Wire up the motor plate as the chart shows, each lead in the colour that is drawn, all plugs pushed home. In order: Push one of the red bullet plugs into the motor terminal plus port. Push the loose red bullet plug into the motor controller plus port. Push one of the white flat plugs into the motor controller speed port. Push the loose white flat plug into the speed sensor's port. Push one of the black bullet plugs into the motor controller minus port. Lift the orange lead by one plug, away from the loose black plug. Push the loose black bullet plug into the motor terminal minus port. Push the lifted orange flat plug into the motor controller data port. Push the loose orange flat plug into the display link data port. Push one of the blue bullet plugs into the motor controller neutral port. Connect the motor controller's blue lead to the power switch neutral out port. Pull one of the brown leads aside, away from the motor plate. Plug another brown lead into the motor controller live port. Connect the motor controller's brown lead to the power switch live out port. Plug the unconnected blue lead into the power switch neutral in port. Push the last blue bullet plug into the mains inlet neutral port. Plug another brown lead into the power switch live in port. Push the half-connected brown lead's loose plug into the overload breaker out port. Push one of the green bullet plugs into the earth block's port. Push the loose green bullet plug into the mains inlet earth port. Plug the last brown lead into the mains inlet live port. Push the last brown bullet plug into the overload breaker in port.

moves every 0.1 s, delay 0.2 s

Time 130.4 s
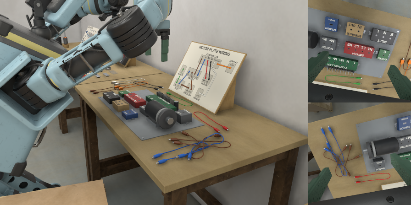C521 R508555496500600501453500588110e493525424 L467561575499600500454499589110e403523614

hold
R500497500e503504501 L500497500e503503502
R499491500e508508504 L499491500e507507504
R499484500e510506506 L500484500e509505504
R500477500500500499500e508500507 L500478500500500499500e509499502
R500472500e505493508 L499472499e508494499
R499472499e501487506 L499472499e507491497
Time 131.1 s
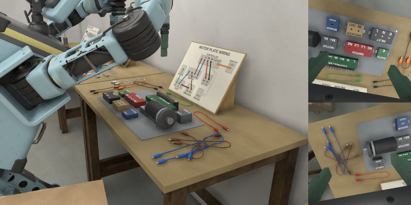C521 R507547496501600501453500588110e497526427 L466553575500600500454500589110e406525616

R499475499500500500500e498482503 L499476500501500500500e505489497
R499477500e496479500 L499478500e503487497
R499478500e495477500 L500477500e502486496
R500479500e495478500 L500478500e501486495
R500480500e495480500 L500480500e500487495
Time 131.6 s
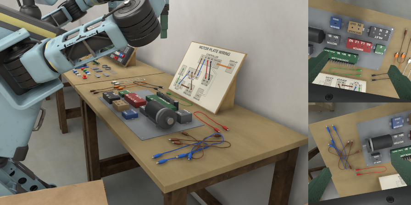C521 R507534496502600501453500588110e496518428 L466540574501600501454499589110e408520614

R501483500e495482500 L500483500e499488495
R501486500e495484500 L500487500e497486495
R501491501e494484499 L502492501500500501500e495485495
R502500502499500501500e497493500 L502500501499500502500e498494497
R502504501 L502504501
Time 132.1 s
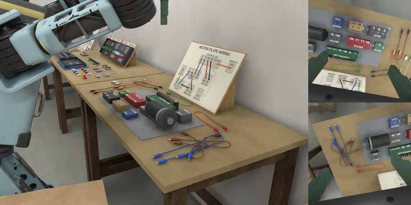C521 R507524496502600501453500588110e493505428 L466530574500600501455499589110e407510611

hold
hold
hold
hold
B503502500
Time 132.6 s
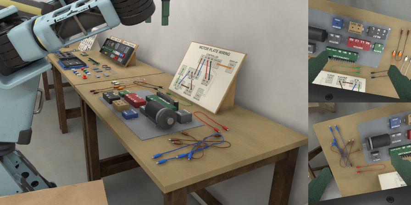C521 R508525496500600500453500588110e493505429 L467531575499600500454499589110e408511611

B509507500
B517514500
B525520500
B531525500
B536529499
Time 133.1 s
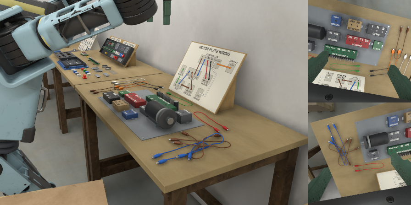C521 R510525501501600501453500588110e494505433 L469531580499600501455499589110e409510615

R501500501 B540532499
B542534499
B543535500
B542534500
B541532500
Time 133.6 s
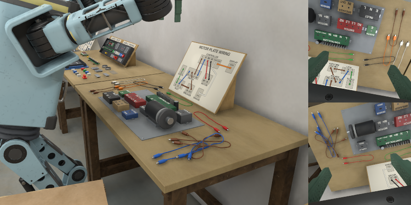C521 R521525527501600500453500588110e505505456 L480531605499600500455499589110e420510639

B537529499
B532526499
B526521500
B520516500
B512510500
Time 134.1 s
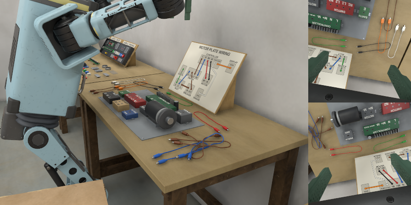C521 R532525551500600500453500589110e516505481 L491531629499600500455499589110e431510664

B505504500
hold
hold
hold
hold
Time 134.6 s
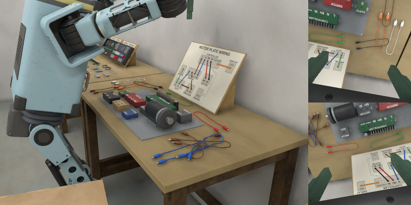C521 R534525555501600500453500589110e519505488 L493531634499600500455499589110e434510671

hold
hold
hold
R508497489503509500460e496495485 L495500503499498498490e490497507
R516495479507519500460e491489470 L491500507497495495500e479494514
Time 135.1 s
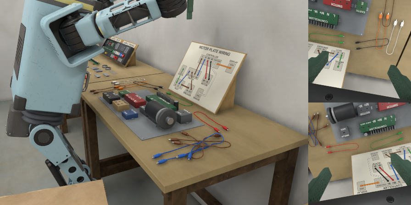C521 R534525556501600500453500589110e519505488 L493531634499600500455499589110e434510671

R520491472510527499460e486486461 L487499509496493494500e471493518
R522490470511532497460e485490460 L485498509495493493500e469495519
R523493470511534496460e487500463 L484500511495491491500e467502520
R522496472511534495472e489506466 L484500512495489490500
R520501474510534494500 L484499512494489490500
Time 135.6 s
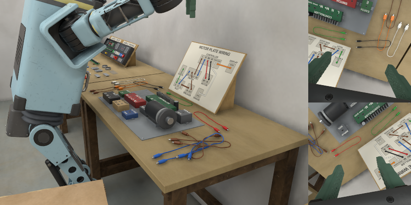C521 R544522543506599514496486599054e513501473 L487531638510599494446510583100e423508678

R519507474509535494500 L484501512494488490500
R518511477507535493500 L484500512495487490500
R516516479506535493500 L484501511496487490500
R513520482505535493500 L485501511496487491500
R512523484505536494500e495506489 L485502512496487492500
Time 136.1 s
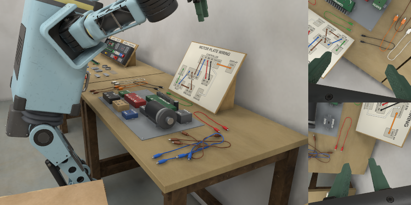C521 R554525529530593519554467578033e508506457 L478531645531594490432530567100e404513687

R511524486504536494500 L484502512496486492500
R509525488503536494500 L483503512496486493500
R507527490503536495500 L482505513496486494500
R507527491504536496500 L482506514496485496500
R506529491504536497500 L481507514495485499500
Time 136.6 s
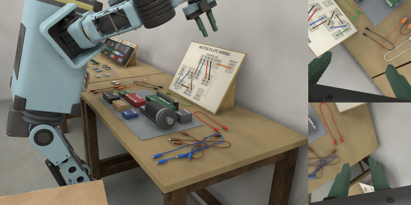C521 R560538521547588500585454525033e507510452 L470533651547588493423545545100e386518691

R506529492504536497500e509502513 L480508514493485501500
R505530493505536497500e509503514 L480509514491486503500
R504530494507536497500e509506513 L481510514490488505500
R504531494508536496500 L483511513489490507500
R504531494509535495500 L485511511488491508500
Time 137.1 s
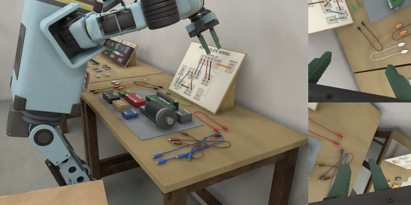C521 R563554517543587476578450462033e511513458 L459537659549587496414549516100e371523691

R503532495510534494500 L487512510488492508500
R503532496511533493500 L488512509487493508500
R503532497512533490500 L488512508486494508500
R502532497511533487500e502512500 L489511508486494507500
R502532496510532485500e502511501 L490511508487494506500
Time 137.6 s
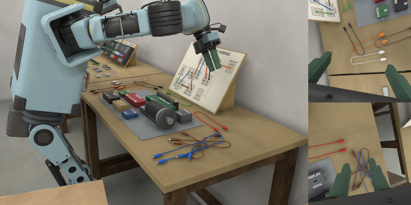C521 R566572514533588467531457415033e515519462 L451544665537591481407536492100e363527690

R502532497508531484500 L490512507486494506500
R501534498506531482500 L490513507485494505500
R501534498505531480500 L491513507486494505500
R501533498502530480500 L492513506486494505500
R501534498499530480500 L492513505486493504500
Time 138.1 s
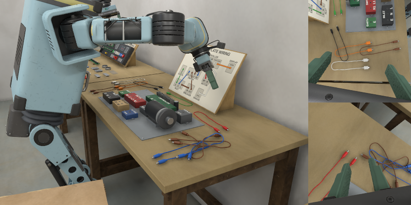C521 R567590513538583460465473410033e517527464 L446550669530587460406521473100e357530689

R501536499497530480500e511522535 L493513505487493503500
R501538499495530480500 L493512505488494502500
R501540498493528481500 L494511504490495501500
R500542497492524485500 L495510503491496501500
R502537495495514491500 L496509503493497501500
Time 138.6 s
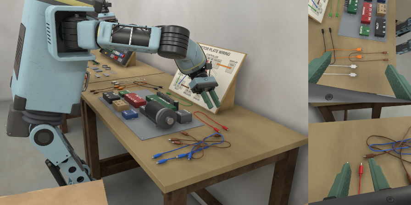C521 R567610512536566434416493446033e522539480 L442557671531577444409506459100e351532687

R503530493 L497508503494497501500
R502517495 L498504501
hold
hold
R500500500
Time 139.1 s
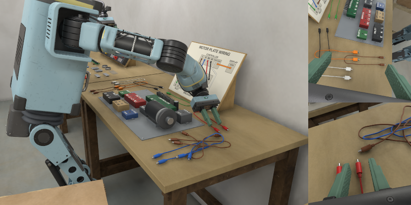C521 R568625509531558424407500463033e522553492 L440560673533571437411500454100e349533686

hold
R501502499
R503503499
R504504499499500500487
R503504499
R502505499
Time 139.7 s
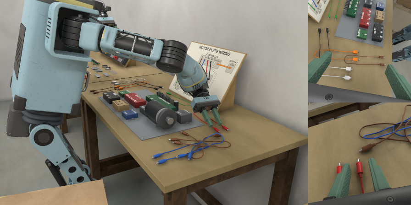C521 R569626509531558425407500462033e522553492 L440560673533571437411500454100e349533686

R502505499
R501505498
R500506499
R500506499
R500506500
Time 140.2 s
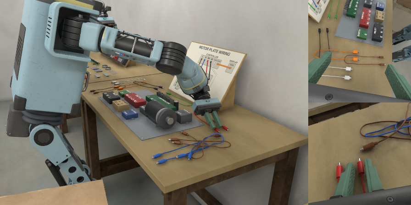C521 R570629508531557424407500462020e521555494 L440560673533571437411500454100e349533686

R500505500
R500500500
hold
hold
hold
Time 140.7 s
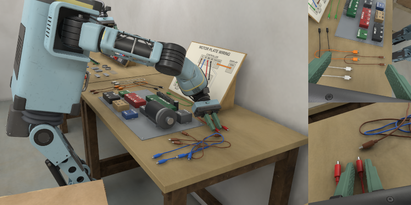C521 R570630508531557424407500462020e521556494 L440561673533571437411500454100e349533686

hold
hold
R500500500500500500480
hold
hold
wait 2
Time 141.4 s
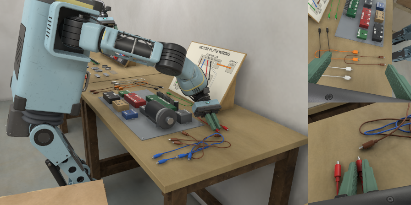C521 R570630508531557424407500462010e521556494 L440560673533571437411500454100e349533686

hold
R499484501503499501500
R495467503507498503500
R484459510513495506500
R471460518518492509500
R461465525522491512500
R454473530525490515500
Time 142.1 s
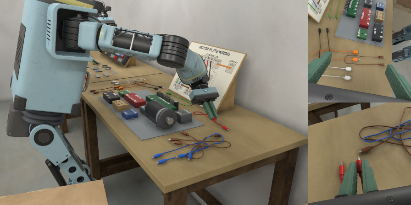C521 R565617511531570435410500456010e522548484 L440560673533571437411500454100e349533686

R451481532527488517500e490487467
R450485533527487519500
R448489534527488521500
R448493534526488523500
R448497535525487524500
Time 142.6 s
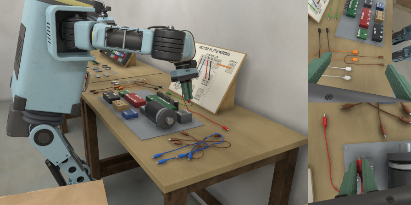C521 R537603530512598487423500436010e516539462 L440560673533571437411500454100e349533686

R447499536524487524500
R447503535521488524500e498511499
R448507534519489523500
R453515532516491521500
R460524527512493517500
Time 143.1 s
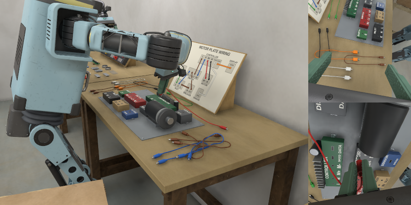C521 R511603546472594522439500421010e514543458 L440560673533571438411500454100e349533686

R476529516507496510500
R491530506
R499520501
R500508500500500500500
R500501500
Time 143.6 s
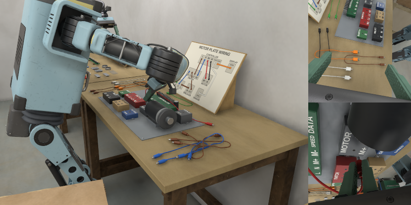C521 R497616555452582531446500416010e514554463 L440560673533571437411500454100e349533686

hold
hold
R502502502
R504504505
R503504504
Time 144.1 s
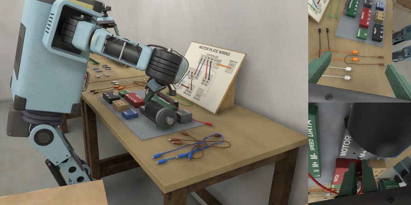C521 R497617555452582531446500416010e514554464 L440560673533571437411500454100e349533686

R501503501
R500503500
R500504500
R500504500
R500503500
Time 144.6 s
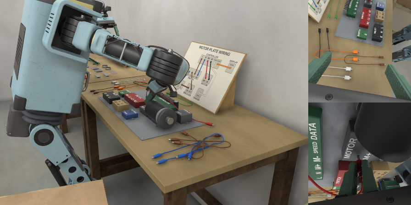C521 R498619557452582531446500416010e514556465 L440560673533571438411500454100e349533686

R500503500
hold
hold
hold
R500504500
R500506500
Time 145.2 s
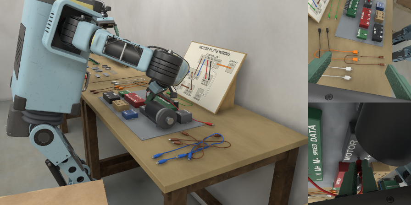C521 R498620557452582531446500416010e514556465 L440560673533571437411500454100e349533686

R500508500
R500509500
R500511499
R499512499
R499511499
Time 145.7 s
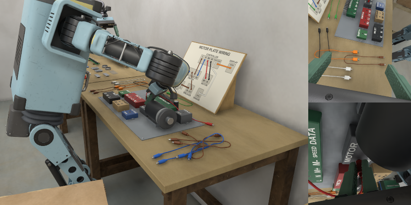C521 R498621557451581532446500416010e514557465 L440561673533571437411500454100e349532686

R499514499
R499516499
R500500500499500499500
hold
hold
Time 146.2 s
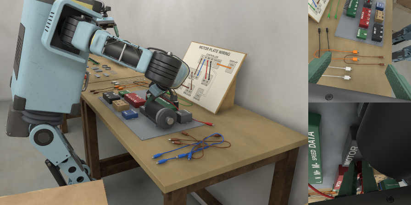C521 R498622557451581532446501416011e514558465 L440561673533571437411500454100e349532686

hold
hold
L500501500
R500500500500500500500
hold
hold
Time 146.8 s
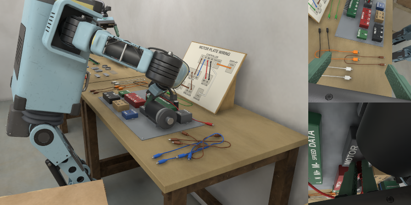C521 R498622557452582531446501416010e514557465 L440560673533571438411500454100e349533686

hold
R500500500500500500511
hold
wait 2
R501496499
R504480497
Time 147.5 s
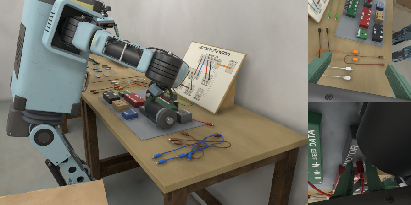C521 R498622557452582532446501416021e514557466 L440561673533571437411500454100e349533686

R508464495499500500512
R512454493
R518454489497502497500
R532468483491505488500
R543484478485507480500
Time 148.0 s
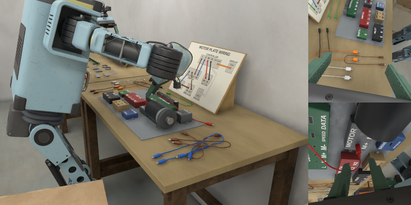C521 R504603553454584530445500416033e514549461 L440561673533571437411500454100e349533686

R545494477482508476500
R544498478480508475500
R542501480478508475500e509486516
R540504481478509476500e510489522
R539506481477509477500e511494526
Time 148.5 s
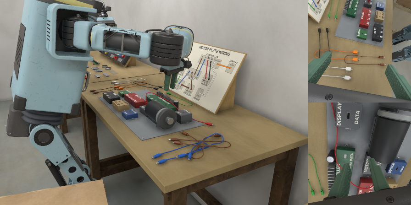C521 R525599542492599507434500424033e516541462 L440561672533571437411500454100e349533686

R538508481476508477500e511498530
R538510481475508478500
R539513481475509479500
R539521479474509480500
R536528480474507481500
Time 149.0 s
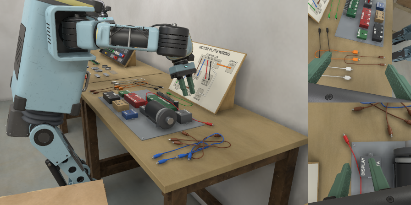C521 R546602532530588463422500437033e521538476 L440560673533571438411500454100e349533686

R527537484478506485500
R517541488484504490500
R510537490492501495500
R505527493498500498500
R501515496e499505504
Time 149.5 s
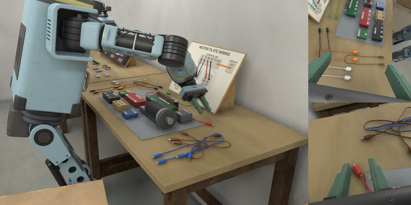C521 R561620523542557430415499447033e523549495 L440561673533571438411500454100e349533686

hold
hold
hold
R501501500501499501500
R503503501503496502500
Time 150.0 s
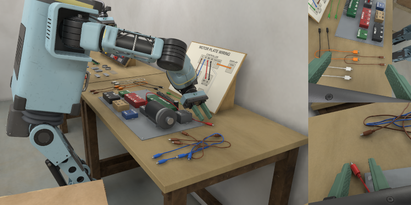C521 R562625522543557430415500447033e522553497 L440561673533571437411500454100e349533686

R505504502504493503490
R505504503505492504500
R505505502505492504500
R504505502505493504500
R503506500505493504500
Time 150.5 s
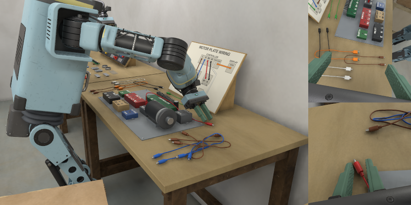C521 R564627523547563438421499439023e522551494 L440561673533571437411500454100e349533686

R502506499505493503500
R501506499504494503500
R501506499
R500506499
R500506500
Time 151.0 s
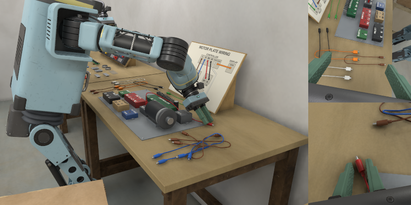C521 R565630523549571449429500430023e522550487 L440561672533571437411500454100e349533686

R500506500
R500500500
hold
hold
hold
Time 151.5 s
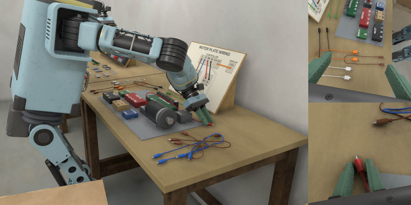C521 R565631523549571449429500430023e522551487 L440561673533571437411500454100e349533686

hold
hold
R500500500500500500477
hold
hold
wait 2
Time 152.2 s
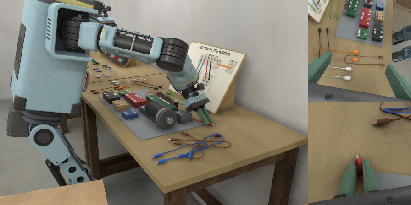C521 R565631523549571449429500430011e522551487 L440561673533571437411500454100e349533686

hold
R499485501502501502500
R496469504505501505500
R488460513511503510500
R478460522516505514500
R471465531520505518500
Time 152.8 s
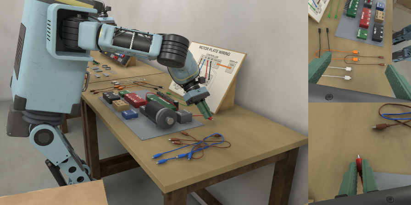C521 R564622524545576453428500431011e522547484 L440560673533571437411500454100e349533686

R466473537522505520500e499488491
R463481540524506521500e498494492
R461485541526507521500e497501490
R460490541528507521500e496508488
R460494542528507520500e495513487
